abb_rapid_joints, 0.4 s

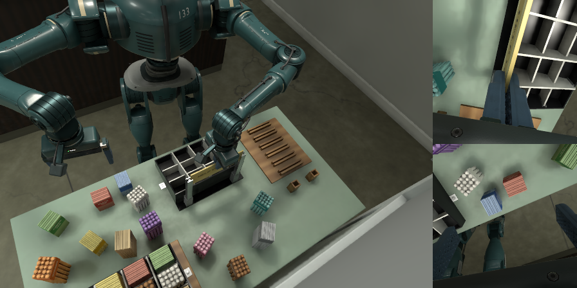R joints 96 56 -83 98 -84 102 -137, 467 -288 324, 0 0 -100, 0 -100 0, 110. L joints 91 21 -93 83 91 -87 -17, 508 69 223, 0 0 -100, -98 -21 0, 3. Torso joints 488. Base. Camera 865 -137 957, -49 26 -83, 32 94 10
T_ROB_R: MoveAbsJ [96.5,55.7,-82.5,97.9,-84.5,102.2,-136.8], vmax, fine, tool0;
T_ROB_R: g_MoveTo 110.0;
T_ROB_L: MoveAbsJ [90.6,21.3,-93.1,82.6,91.1,-87.1,-16.5], vmax, fine, tool0;
T_ROB_L: g_MoveTo 2.9;
Set_torso [488.0];
Set_base [0.0,0.0,0.0];

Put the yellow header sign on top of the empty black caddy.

T_ROB_R: MoveAbsJ [95.4,57.0,-82.9,97.9,-85.4,101.1,-136.4], vmax, fine, tool0;
T_ROB_R: g_MoveTo 70.0;
T_ROB_L: MoveAbsJ [90.4,21.1,-93.2,82.5,90.8,-87.0,-16.4], vmax, fine, tool0;
T_ROB_L: g_MoveTo 17.9;
Set_base [-0.1,0.0,0.0];
